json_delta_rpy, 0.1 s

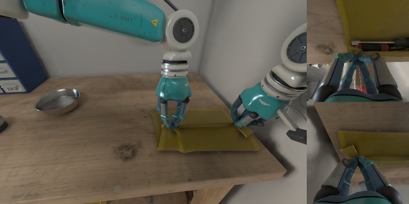R 449 -174 72, 27 7 -96, 51 84 20, 0, tips 0 -4 124, 5 0 125, 0 6 123, -7 0 123. L 409 9 73, -25 -5 -97, 82 -54 -18, 1, tips 0 10 120, 10 0 120, 0 -5 125, -4 0 125. Base. Camera 162 15 318, 80 14 -59, 17 -99 0

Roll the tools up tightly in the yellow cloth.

{"right": {"position": {"x": 11.2, "y": 2.6, "z": -7.0}, "rotation": {"roll": -0.5, "pitch": 3.1, "yaw": 0.0}}, "left": {"position": {"x": 10.8, "y": 3.5, "z": -5.5}, "rotation": {"roll": -0.3, "pitch": 1.3, "yaw": 0.0}, "grip": 0.00}}
